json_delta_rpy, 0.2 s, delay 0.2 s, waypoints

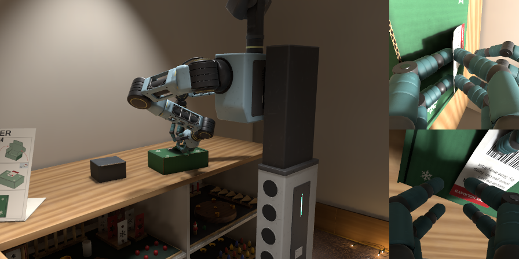R 516 -41 885, 2 0 -100, -26 96 -1, 22, tips 18 -19 131, 19 19 131, -19 19 131, -19 -19 131. L 443 10 874, 86 -14 -49, 48 -8 87, 0, tips 19 5 130, 19 -7 130, -19 -6 130, -19 6 130. Base. Camera -724 1006 1230, 72 -67 -18, -68 -74 0

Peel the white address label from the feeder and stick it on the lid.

{"right": {"position": {"x": -1.6, "y": 26.0, "z": -15.7}, "rotation": {"roll": 0.2, "pitch": -0.2, "yaw": 0.0}, "thumb": {"thumb_x": 0.0, "thumb_y": -0.1, "thumb_z": -0.5}, "index": {"index_x": 0.0, "index_y": 0.6, "index_z": 0.1}, "middle": {"middle_x": 0.0, "middle_y": 0.8, "middle_z": -0.7}, "ring": {"ring_x": 0.0, "ring_y": -0.3, "ring_z": -0.2}}, "left": {"position": {"x": -1.0, "y": 0.4, "z": -5.5}, "rotation": {"roll": 0.0, "pitch": 0.1, "yaw": 0.0}, "thumb": {"thumb_x": 0.0, "thumb_y": -8.1, "thumb_z": -3.9}, "index": {"index_x": 0.0, "index_y": 9.3, "index_z": -4.1}, "middle": {"middle_x": 0.0, "middle_y": 8.1, "middle_z": -3.4}, "ring": {"ring_x": 0.0, "ring_y": -10.2, "ring_z": -5.3}}, "base": {"forward": -0.1, "left": 0.3, "turn_left": 0.0}}
